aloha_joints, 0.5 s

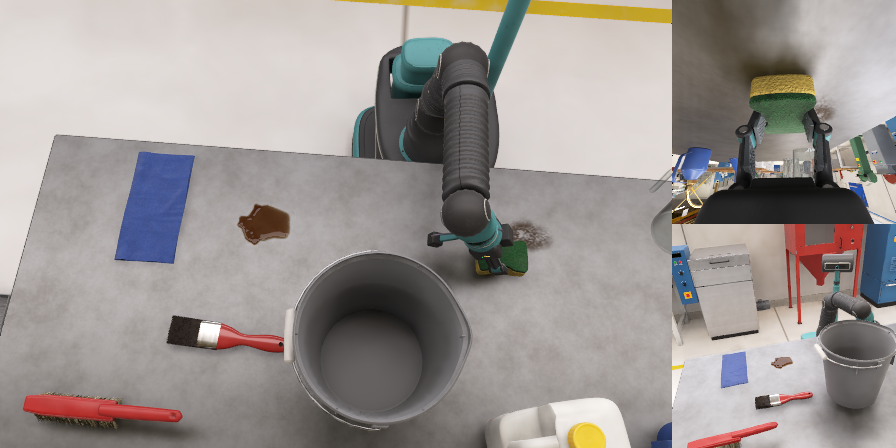R joints 8 14 64 28 102 -88, 568 34 908, 3 45 -89, -100 7 0, 46. Torso joints 142. Camera 948 -296 2090, -36 1 -93, 2 100 0
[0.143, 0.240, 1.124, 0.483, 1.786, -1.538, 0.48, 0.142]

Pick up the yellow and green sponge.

[0.178, 0.264, 0.984, 0.495, 1.877, -1.459, 0.46, 0.142]
